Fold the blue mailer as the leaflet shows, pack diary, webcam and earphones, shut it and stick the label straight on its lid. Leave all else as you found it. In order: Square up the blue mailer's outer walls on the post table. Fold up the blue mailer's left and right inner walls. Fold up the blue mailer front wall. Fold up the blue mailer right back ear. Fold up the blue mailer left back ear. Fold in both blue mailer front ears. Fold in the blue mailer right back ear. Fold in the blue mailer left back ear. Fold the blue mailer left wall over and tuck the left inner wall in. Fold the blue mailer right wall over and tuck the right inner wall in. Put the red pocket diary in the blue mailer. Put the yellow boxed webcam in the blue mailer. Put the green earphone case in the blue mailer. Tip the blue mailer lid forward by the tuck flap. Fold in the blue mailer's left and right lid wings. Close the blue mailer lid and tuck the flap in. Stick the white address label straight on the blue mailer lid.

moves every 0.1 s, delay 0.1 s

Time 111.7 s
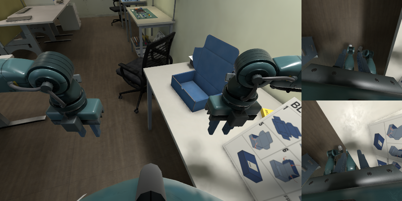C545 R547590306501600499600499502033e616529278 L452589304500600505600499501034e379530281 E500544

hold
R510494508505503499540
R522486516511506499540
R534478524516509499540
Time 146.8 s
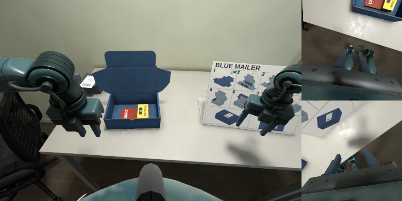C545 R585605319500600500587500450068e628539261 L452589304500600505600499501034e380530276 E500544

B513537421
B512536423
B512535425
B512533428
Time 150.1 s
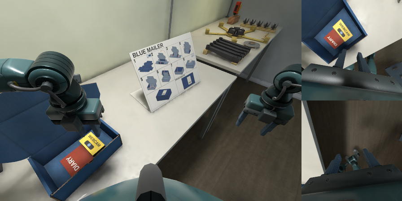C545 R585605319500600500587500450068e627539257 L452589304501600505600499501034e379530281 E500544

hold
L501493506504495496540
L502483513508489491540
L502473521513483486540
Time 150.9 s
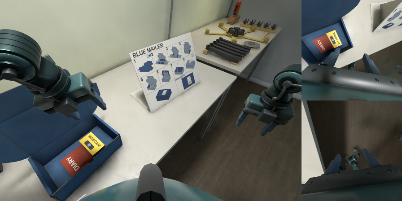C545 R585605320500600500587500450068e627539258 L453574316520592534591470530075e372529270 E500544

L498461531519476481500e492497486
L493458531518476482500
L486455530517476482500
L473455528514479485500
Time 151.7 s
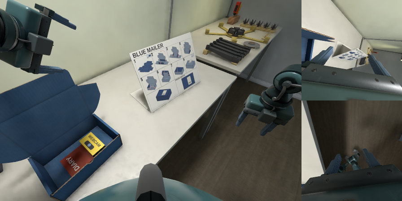C545 R585605319500600500587500450068e627539258 L435538341515557581539421548110e366529257 E500544

L442482504492501507500
L441482503491501508500
L442483503491502508500
L441482503491502508500e501493500
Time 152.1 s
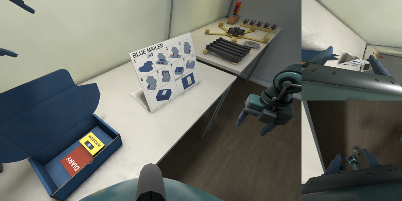C545 R585605320500600500587500450068e627539258 L409529343509567574546431556110e364530250 E500544

L440482503491501508500e502491503
L441482502491501509500e504489509
L441482503491502509500e506488513
L440481503492502508500e508483516
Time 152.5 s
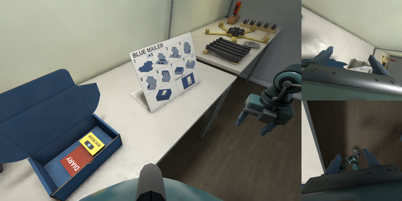C545 R585605320500600500587500450068e627539258 L386522343504576565553443563110e365526252 E500544

L441482503492501508500
L444483503492500508500
L448485504492500508500
L463489503494500506500
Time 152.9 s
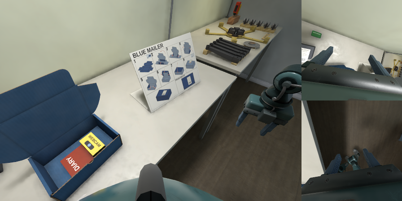C545 R585605320500600500587500450068e627539258 L357513344497584553562460568110e370518260 E500544

L484495501
hold
hold
L498500501500499501500
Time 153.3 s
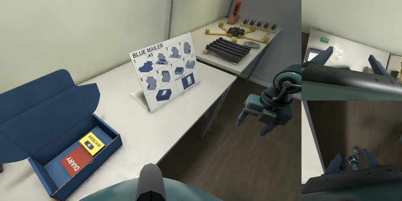C545 R585605320500600500587500450068e627539258 L348511344493587549564466569110e374512265 E500544

L486502501499495501500
L472503500498492500500
L466503500497491500500
L468509499498487499500
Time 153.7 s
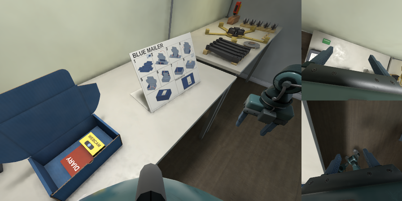C545 R585605320500600500587500450068e627539258 L341511344490588547559468574110e376510267 E500544

L471523497500477495500
L474536495503469491500
L482542494505466489500
L492542493506467489500
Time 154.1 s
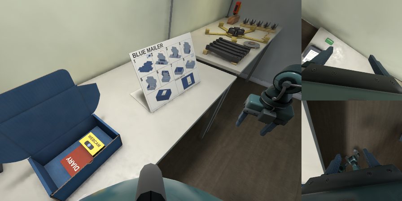C545 R585605319500600500587500450068e627539258 L328521343482589542529464589110e376512269 E500544

L497542493507467489500
L497543494507467489500
L497544494507467488500
L498544493507467488500
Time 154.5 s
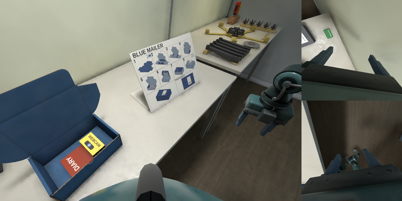C545 R585605320500600500587500450068e627539258 L325540340475589539477455586110e367526258 E500544

L498544493507467488500
L497544493508467488500
L497544493507467488500
L497544493507467488500
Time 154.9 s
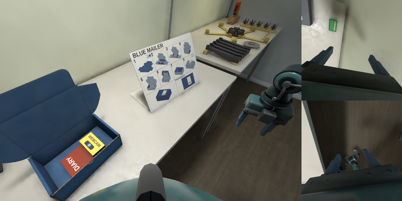C545 R585605319500600500587500450068e627539258 L324560337472589536431455557110e364533250 E500544

L498543493507467488500
L498543493507468488500
L498543493507468488500
L498544493507467488500
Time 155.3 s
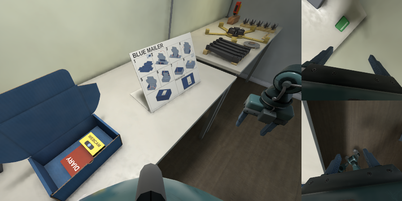C545 R585605319500600500587500450068e627539258 L323579334471591531406467511110e363537246 E500544

L498544493507467489500
L498544493507467489500
L498543494507467488500
L499540494506470489500
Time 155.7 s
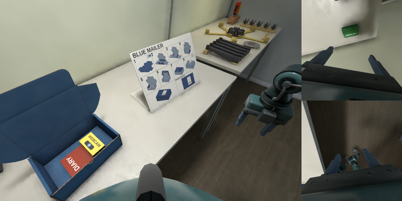C545 R585605320500600500587500450068e627539258 L322599331472592526410485460110e363540246 E500544

L499532495504476492500
L499520497503484495500e501501505
L500509499502493497500e500498503
hold
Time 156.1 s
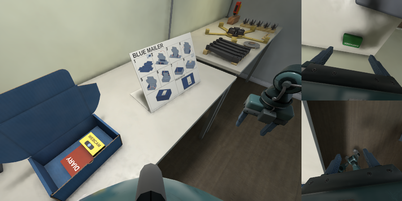C545 R585606319500600500587500450068e627539258 L321614328475594524429499429110e363542249 E500544

hold
hold
L500508501500501500484
L500517502500502500500
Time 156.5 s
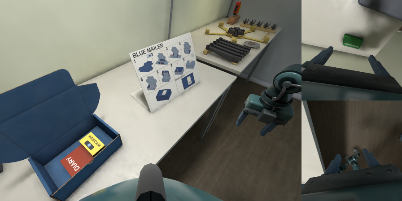C545 R585605320500600500587500450068e627539258 L321614329476594524430501428110e363542249 E500544

L499524503
L499528503500502500500
L500525502
L500521501
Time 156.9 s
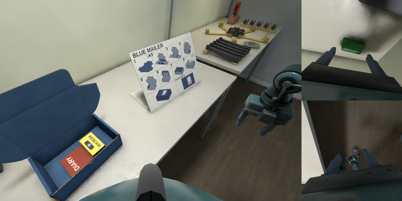C545 R585605320500600500587500450068e627539258 L321622330476594524429500430094e365545253 E500544

L500515500
L500510500
L500505499
hold
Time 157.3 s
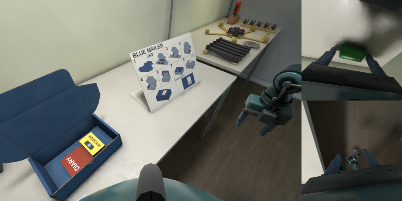C545 R585605319500600500587500450068e627539258 L321631330477594525428500430094e366547256 E500544

L500500500
hold
L500500500500500500496
hold
hold
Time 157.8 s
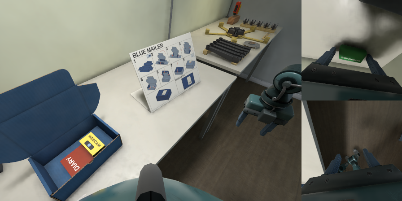C545 R585605319500600500587500450068e627539258 L321631330476594525428500430090e366548256 E500544

L500500500500500500496
hold
L500500500500500500496
hold
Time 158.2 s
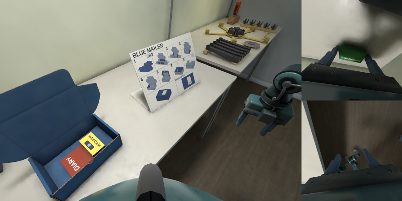C545 R585605319500600500587500450068e627539258 L321631330476594525428500430086e366548256 E500544

L500500500500500500496
hold
L500500500500500500496
hold
